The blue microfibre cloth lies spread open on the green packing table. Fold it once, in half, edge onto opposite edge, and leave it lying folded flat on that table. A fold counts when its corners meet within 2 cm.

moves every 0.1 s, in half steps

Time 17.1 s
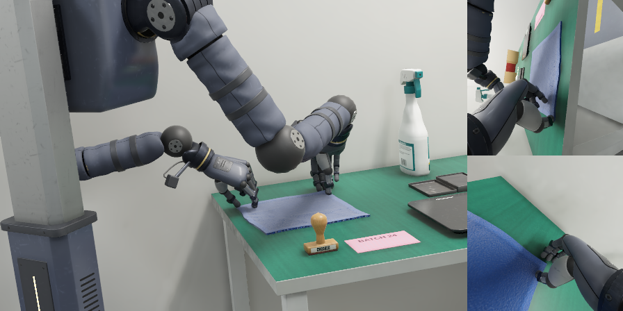C513 R542627693501600495473505596030t515524625i521569625m504570625r488570622l472572609e515581604 L494627676527585546411504546017t514476624i515431625m506456574r490460566l478461560e381592670

Rt499506499i500496500m500495500r500495500l500495500 L502504500t501495500i500504500
Rt500506500 L504504499
Ri500495500m500495500r500494500l501495500 L507504497t501494500i500505500
Rt500506500i500495500m500495500r500494500l501495500 L507504497t502494500i500505500
Rt500507499i500495500m500495500r500494500l500495500 L507504497t502494500i500505500
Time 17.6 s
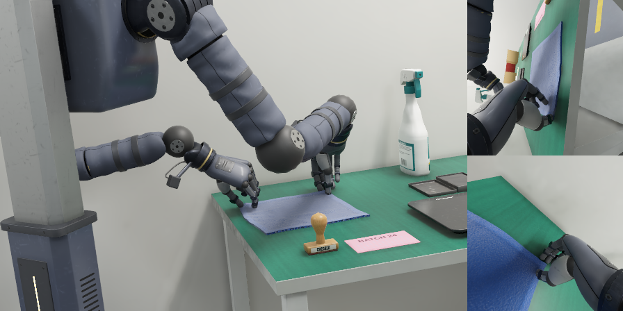C513 R542627693502600495473505596020t515527625i521563625m504562625r488561622l473564609e515581604 L495627676527585546411504545010t513472625i515436626m506456574r490460566l478461560e383592670

Rt500505499i500495500m500495500r500494500l500495500 Lt502494500i500505500
Rt500502499i500495500m500495500r500494500l500495500 L504504499t502493499i501505500
Ri500495500m500495500r500494500l500495500 L507504497t502492499i501506500
Ri500495500m500495500r500494500l500495500 L507504497i501506500
Ri500494500m500494500r500494500l500495500 L504504499t502495500i501506500
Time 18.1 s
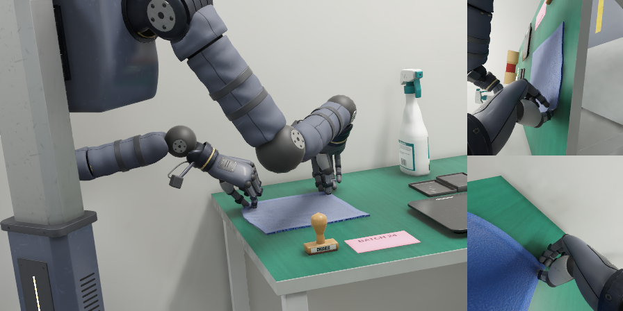C513 R542627693502600495473505596013t515527625i521556626m504555626r487552622l472556609e515581604 L496627675527585545411504545000t514464624i516443626m506456574r490460566l478461560e384592669

Ri500494500m500494500r500494499l500495500 L502504499t501495500i501506499
Ri500493499m500494500l500495500 Lt501495500i501507499
Rt500504499m500499499l500495500 Lt501494500i501507499
R498502500t500509499i500495498m500499499r500499500 Lt501492499
R498498500t500514498i499494498m500498499 L500500502t501494498
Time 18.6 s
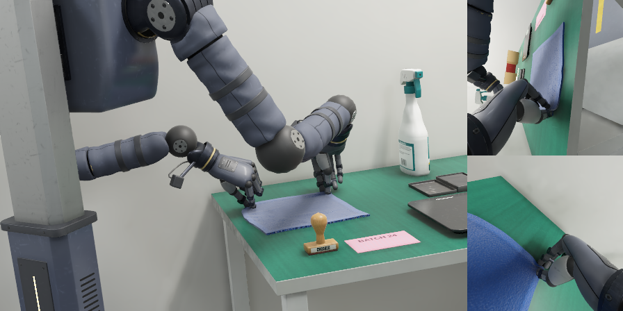C513 R542627693501600495473505596004t515530624i521548625m504549625r487547621l472549609e515581604 L496627675527585545411504546000t514462626i516447626m506456574r490460566l478461560e384592669

R499490498t501515497i499494498m500497499 L500492500t502489496i502509497m500500499r500500498l500500499
R499480496t501513497i499494498m500496499 L504482499t502485495i502514495m500500497r500500497l501500497
R496472493t501511497i500492497m500496499 L509472496t502483495i502514495r500500497
R492472490 L512470494t502481495i503514495m500500497r500500497l501499497
R493478488t501508497i499493497m500497499 L510476494t502481494m500500497r500500497
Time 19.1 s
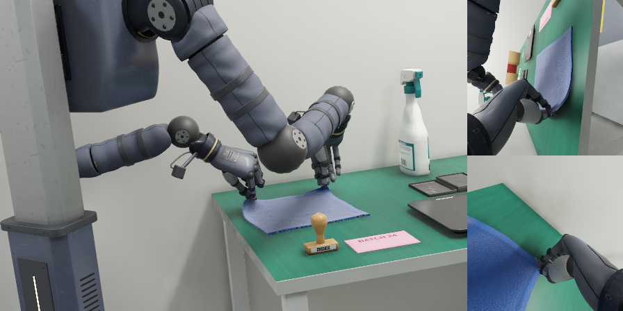C513 R541622692501600495473505596000t515538623i522547625m504546624r487547621l472549609e515581602 L498622674527585545411504546000t515463626i517449625m506456571r490460563l479460557e387591669

R496488491t501509497 L507488496m500500497r500500497l500500498
L502496499t502484495i500512495m500500497r500500497l500500498
Li499512495m500500497l500500498
Lm500500497r500499497l500499498
Ri500497498m501503499r500504500l500504500 L500500500t501498499i496498500m501500500r500498500l500499500
